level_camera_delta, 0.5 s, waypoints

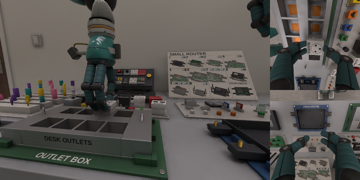R 264 -82 202, 0 100 0, -99 0 11, 30, tips 0 -24 146, 12 23 147, -12 23 147. L -74 70 266, 1 100 -1, 16 1 99, 40, tips 0 29 145, 12 -28 146, -12 -28 146. Base. Camera 133, 0 16 99, 100 0 0

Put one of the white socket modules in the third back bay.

R500500500500500500501t500500500i500500500m500500500 L500512499500500500507t500504500i500496500m500496500 B500500500
